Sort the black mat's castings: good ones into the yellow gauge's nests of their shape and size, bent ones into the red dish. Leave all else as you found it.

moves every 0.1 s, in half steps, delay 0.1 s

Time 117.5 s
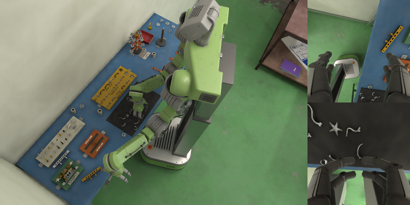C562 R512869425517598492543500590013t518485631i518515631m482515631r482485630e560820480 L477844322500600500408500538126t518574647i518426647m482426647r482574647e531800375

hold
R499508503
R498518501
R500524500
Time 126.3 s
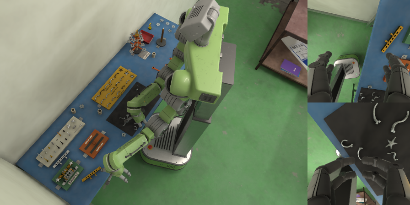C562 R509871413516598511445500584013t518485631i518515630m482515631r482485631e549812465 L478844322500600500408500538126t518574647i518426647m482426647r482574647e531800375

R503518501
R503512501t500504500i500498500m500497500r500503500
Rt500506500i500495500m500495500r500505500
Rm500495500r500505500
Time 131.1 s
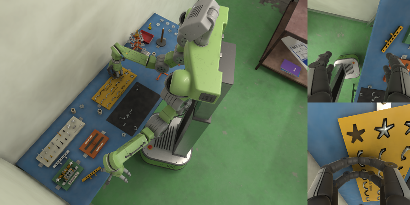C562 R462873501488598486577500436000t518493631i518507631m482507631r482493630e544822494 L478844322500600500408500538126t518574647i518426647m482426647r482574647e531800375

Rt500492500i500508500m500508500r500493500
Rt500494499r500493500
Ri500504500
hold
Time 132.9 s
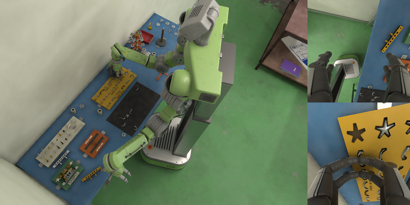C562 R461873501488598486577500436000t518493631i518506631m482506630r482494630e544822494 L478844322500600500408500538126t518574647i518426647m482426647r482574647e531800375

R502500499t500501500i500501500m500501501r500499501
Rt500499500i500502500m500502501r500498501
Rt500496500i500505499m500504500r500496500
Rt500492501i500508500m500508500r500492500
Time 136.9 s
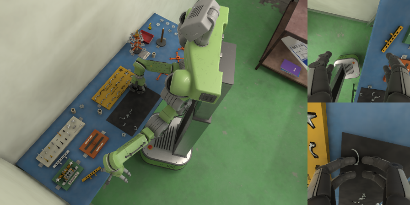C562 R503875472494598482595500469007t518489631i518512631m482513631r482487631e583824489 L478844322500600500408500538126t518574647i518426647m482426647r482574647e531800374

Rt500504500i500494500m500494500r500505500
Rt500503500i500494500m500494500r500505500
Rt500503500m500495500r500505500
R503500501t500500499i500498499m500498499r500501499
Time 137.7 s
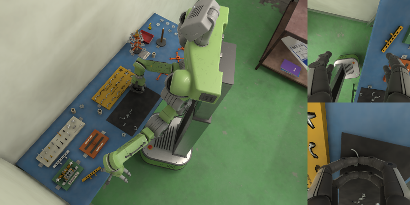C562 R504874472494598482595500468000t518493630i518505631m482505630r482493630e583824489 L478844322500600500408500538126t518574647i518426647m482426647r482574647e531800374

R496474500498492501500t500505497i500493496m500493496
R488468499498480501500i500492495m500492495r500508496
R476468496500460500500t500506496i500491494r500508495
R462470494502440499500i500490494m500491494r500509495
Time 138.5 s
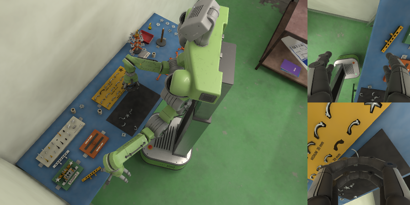C562 R490866470508598483592500539000t518493630i518506631m482505630r482494630e560820488 L477844322500600500408500538126t518574647i518426647m482426647r482574647e531800374

R442498499498408501500
R440498500499408503500
R439498503499408503500
R437498504501408502500
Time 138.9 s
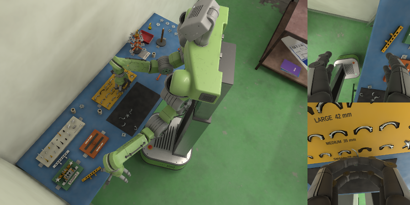C562 R478866470517598490549500587000t518493630i518506631m482505630r482494630e543813485 L477844322500600500408500538126t518574647i518426647m482426647r482574647e531800375

R436498504501408502500
R434500505499408503500
R430500507499408503500
R429502505499410503500
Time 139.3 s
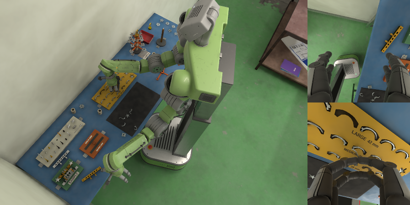C562 R463867472520598503486500599000t518493630i518506631m482505630r482494630e528805482 L477844322500600500408500538126t518574647i518426647m482426647r482574647e531800375

R430506503501414502500
R435510503501422502500
R445512502499434503500
R459512502499448503500
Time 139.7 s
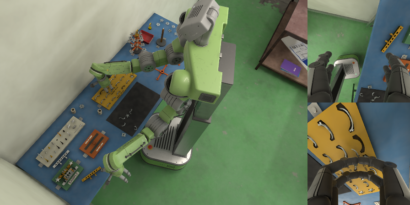C562 R449868472515598513436500577000t518493630i518506631m482505630r482494630e516798478 L477844322500600500408500538126t518574647i518426647m482426647r482574647e531800375

R474508501499466503500
R485504501499480503500
hold
hold
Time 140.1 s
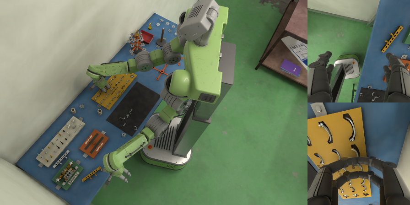C562 R445870472512598515423500564000t518493630i518506631m482505630r482494630e513797477 L478844322500600500408500538126t518574647i518426647m482426647r482574647e531800375

R504500503
hold
hold
hold
R501504502
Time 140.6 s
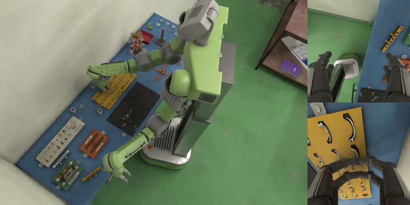C562 R445870472512598515424500564000t518493630i518506631m482505630r482494630e513797478 L477844322500600500408500538126t518574647i518426647m482426647r482574647e531800375

R500510500
R501512502
R501512502
R501510502
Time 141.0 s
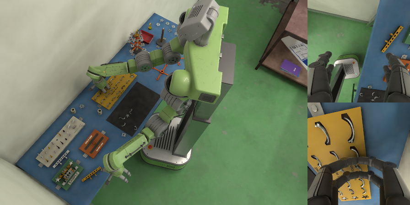C562 R445873472512598515424500565000t518493630i518506631m482505630r482494630e512797477 L477844322500600500408500538126t518574647i518426647m482426647r482574647e531800375

R503506501t500506496i500491494m500491495r500509495
Rt500502498i500497498m500497498r500503498
Rt500499500i500501500m500501500r500499500
Rt500498500m500501500r500499500
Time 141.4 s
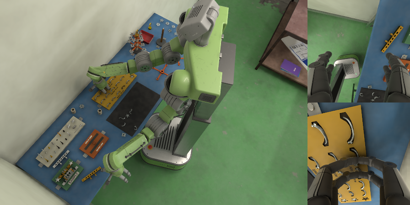C562 R445873472512598515424500565000t518493630i518506631m482506630r482493630e512798477 L478844322500600500408500538126t518574647i518426647m482426647r482574647e531800375

Rt500498500i500502500m500502500r500499500
Rt500495500i500506500m500505500r500496500
Rt500494500i500509500m500508500r500493500
Ri500507500
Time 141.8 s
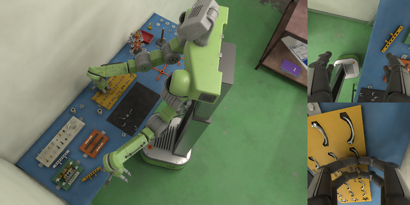C562 R445874472512598515424500565005t518489630i518509631m482509630r482490630e512798477 L477844322500600500408500538126t518574647i518426647m482426647r482574647e531800375

hold
hold
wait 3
R501492502
R503486501
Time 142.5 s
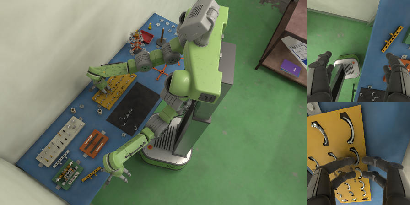C562 R445873472512598515424500565014t518485630i518515631m482515631r482485630e512798477 L477844322500600500408500538126t518574647i518426647m482426647r482574647e531800375

R509480491
R517476481500498500500
R532474460
R545476441
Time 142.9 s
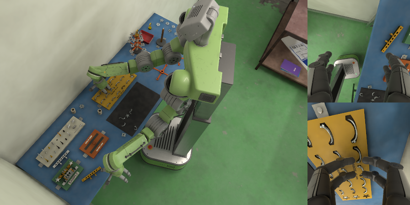C562 R447869470512598515423500564014t518485630i518515631m482515631r482485630e515798476 L477844322500600500408500538126t518574647i518426647m482426647r482574647e531800375

R558484421
R563492414
R566498411499498498500
R568500410
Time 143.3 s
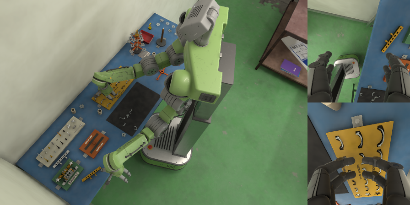C562 R458867453511598515423499564014t518485630i518515631m482515631r482485630e524801470 L478844322500600500408500538126t518574647i518426647m482426647r482574647e531800375

R567500408499498498500
R567500408
R565500409
R566502411500498500500
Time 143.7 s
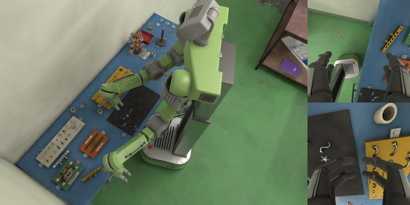C562 R471867434512598515422499563014t518485630i518515631m482515631r482485630e531802463 L477844322500600500408500538126t518574647i518426647m482426647r482574647e531800375

R563504414
R558506423497498499500
R547506437
R538506450
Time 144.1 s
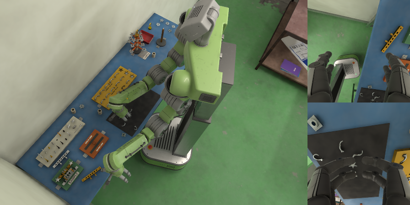C562 R483868417511598515421500561014t518485630i518515631m482515631r482485630e535803457 L478844322500600500408500538126t518574647i518426647m482426647r482574647e531800375

R525504468
R515502481
R507502492
hold
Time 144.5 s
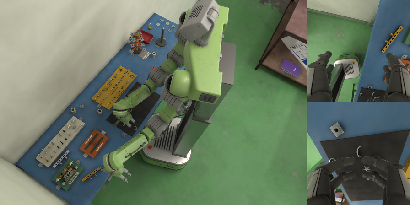C562 R488869411512598515421500561014t518485630i518515631m482515631r482485630e536803455 L477844322500600500408500538126t518574647i518426647m482426647r482574647e531800375

hold
hold
R501506502
R499516503500498500500
R499522503
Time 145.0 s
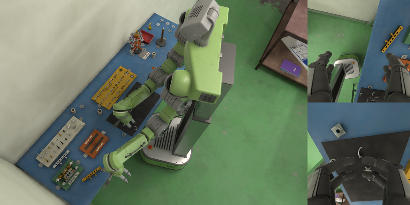C562 R488870410512598515421500562014t518485630i518515631m482515631r482485630e536803455 L478844322500600500408500538126t518574647i518426647m482426647r482574647e531800375

R501522502
R501518502
R501512502t500503500i500497500m500497500r500502500
Rt500506500i500495500m500495500r500505500
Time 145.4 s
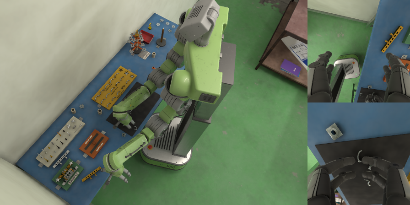C562 R487875410512598515421500561013t518485630i518515631m482515631r482485630e535805454 L477844322500600500408500538126t518574647i518426647m482426647r482574647e531800375

R503500501i500495500m500495500
Rt500504500i500495500m500495500r500505500
Rt500503500i500495500m500495500r500505500
Rt500503500i500495500m500495500r500505500
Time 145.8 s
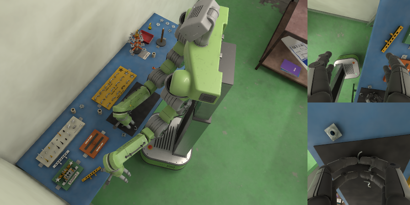C562 R487875410512598515421500561001t518491630i518509631m482509631r482491630e535805454 L478844322500600500408500538126t518574647i518426647m482426647r482574647e531800375

Rt500504500i500496500m500496500r500504500
Rt500501499i500497498m500497498r500503499
Rt500504497i500492495m500492495r500507496
R503492501t500506495i500487491m500488492r500511492
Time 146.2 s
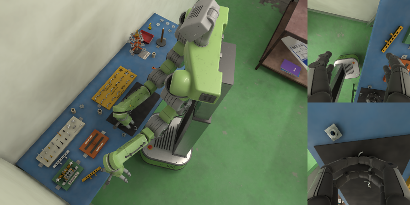C562 R487875410512598515421500561000t518493631i518507632m482506631r482493631e535805454 L478844322500600500408500538126t518574647i518426647m482426647r482574647e531800375

R502484504500502500500t500507495m500488492r500512492
R502474508500510500500t500507496i500488493m500489494r500510494
R504468518500522500500t500504497i500492495m500493496r500507496
R503466534500542500500t500503498i500493496m500494497r500506497
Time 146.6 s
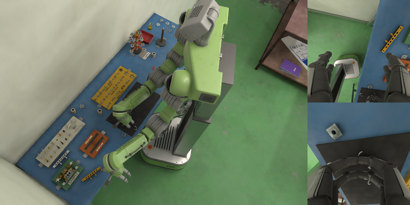C562 R487871411512598514424500564000t518493631i518506631m482505630r482494630e536804456 L477844322500600500408500538126t518574647i518426647m482426647r482574647e531800375

R503470547500562500500t500504498
R502480559502580499500t500505497i500492495m500492496r500507496
R501490566502590499500i500490494m500491495r500509495
R497498568500594500500t500506496i500489493m500490494r500510494
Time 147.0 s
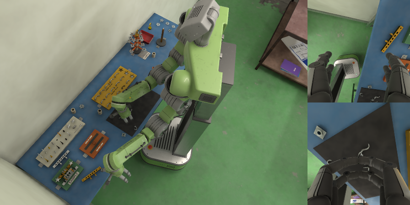C562 R487866419516598509454500589000t518493631i518506631m482505631r482494630e537806462 L478844322500600500408500538126t518574647i518426647m482426647r482574647e531800375

R495500569500596500500t500507495i500488492m500489493r500511493
R495500569502596499500t500508495i500487491m500488492r500512492
R493500568501596497500
R489500570500594500500
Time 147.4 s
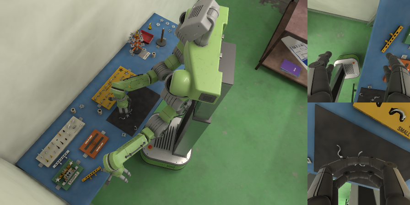C562 R486866434518598495528500596000t518493631i518506631m482505630r482494630e543813475 L477844322500600500408500538126t518574647i518426647m482426647r482574647e531800375

R486500571500594500500
R484500572502596499500
R484500572502596499500
R483502575502596499500
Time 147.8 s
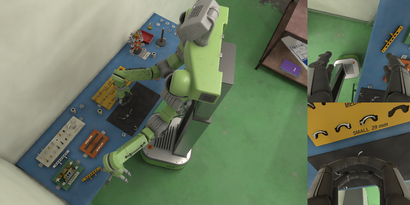C562 R482866449511598484582500557000t518493631i518506631m482505630r482494630e549818482 L478844322500600500408500538126t518574647i518426647m482426647r482574647e531800375

R480504574500594500500
R480508574500590500500
R483510570500582500500
R487512560500570500500
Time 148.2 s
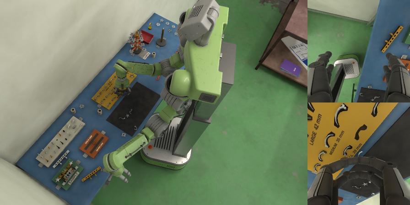C562 R479867462501598480600500503000t518493631i518506631m482505630r482494630e553821486 L478844322500600500408500538126t518574647i518426647m482426647r482574647e531800374

R489512547502554499500
R493508532503536501500
R496504520501520502500t500506496i500488492m500490493r500510494
R500502509500508500500t500504497i500492495m500493496r500507496
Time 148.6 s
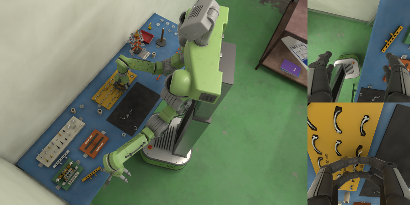C562 R475870472493598482592500461000t518493631i518506631m482505630r482494630e556823488 L477844322500600500408500538126t518574647i518426647m482426647r482574647e531800374

Rt500503498i500493496m500494497r500506497
hold
R503500501501500502500
hold
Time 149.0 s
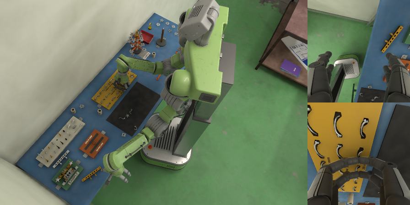C562 R475870473493598482591500460000t518493631i518506631m482505631r482494630e556823488 L478844322500600500408500538126t518574647i518426647m482426647r482574647e531800374

hold
R500502500
R501508502500502500500
R503512501
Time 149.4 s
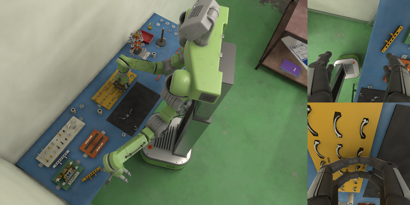C562 R475870473492598483591501459000t518493631i518506631m482505631r482494630e556823488 L478844322500600500408500538126t518574647i518426647m482426647r482574647e531800374

R503514501
R503510501
R503506501i500495497m500496498r500504498
R503502501t500501499i500498499m500498499r500502499
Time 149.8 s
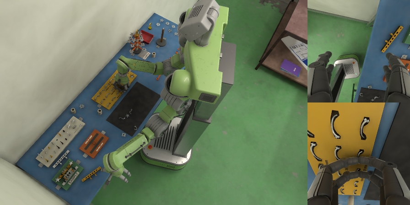C562 R475873473492598483591500459000t518493631i518506631m482505631r482494630e556824488 L477844322500600500408500538126t518574647i518426647m482426647r482574647e531800374

Rt500499500i500501500m500501500r500499500
Rt500498500m500501500r500499500
Rt500498500i500503500m500502500r500498500
Rt500497500i500505500m500504500r500497500
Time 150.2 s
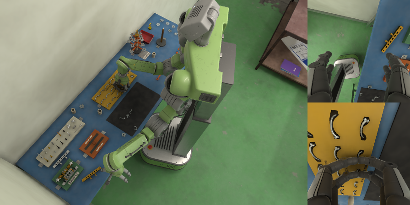C562 R475873473492598483591500459000t518492631i518506631m482507631r482492631e556824488 L478844322500600500408500538126t518574647i518426647m482426647r482574647e531800374

Rt500493500i500508500m500508500r500493500
Rt500495500
hold
Rt500499500
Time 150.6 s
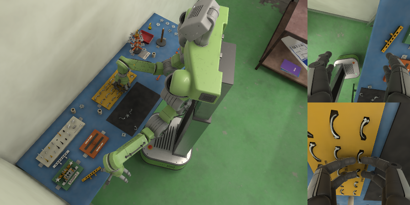C562 R475873473492598483591500459012t518486631i518514631m482514631r482486631e557824488 L478844322500600500408500538126t518574647i518426647m482426647r482574647e531800374

hold
Ri500500499m500500499
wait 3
R501494502t500496500i500505500m500505500r500496500
R502488499500498500500
R505480493500490500500
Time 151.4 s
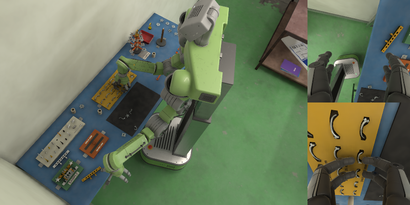C562 R475873473492598483591500459018t518483631i518517630m482517630r482483631e556824488 L478844322500600500408500538126t518574647i518426647m482426647r482574647e531800374

R511476481500478500500m500501500
R518474464502458499500
R523478447504438498500
R530486432506420499500
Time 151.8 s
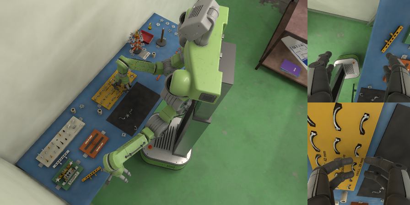C562 R477869469495598482596501474023t518481631i518519631m482519630r482481631e556823487 L478844322500600500408500538126t518574647i518426647m482426647r482574647e531800374

R533494426504410500500
R537498425504404500500
R536500427505404502500
R533500431504404503500
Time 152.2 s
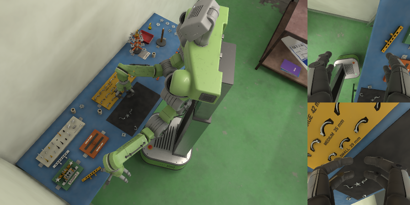C562 R484867452506599488591500542023t518481631i518520631m482519630r482481631e553819482 L477844322500600500408500538126t518574647i518426647m482426647r482574647e531800375

R531500432502402504500
R530500432502402504500
R528504433503406505500
R525506437501410506500
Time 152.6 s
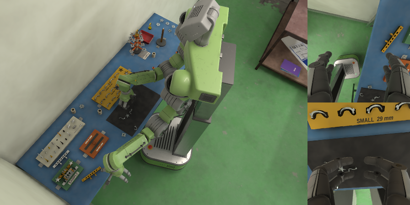C562 R490867438509599496543499590023t518481631i518520631m482519630r482481631e551816477 L478844322500600500408500538126t518574647i518426647m482426647r482574647e531800375

R520508446498416505500
R517508456497430504500
R512510465499446503500
R509508478499466503500
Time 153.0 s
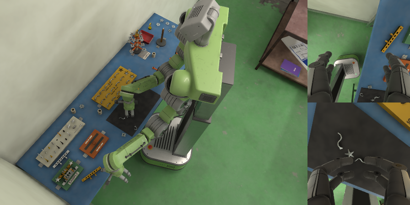C562 R494869427507600501490500599023t518481631i518520631m482519630r482481631e551815473 L478844322500600500408500538126t518574647i518426647m482426647r482574647e531800375

R505504487499480503500
R502500495498490501500
R502500499
hold
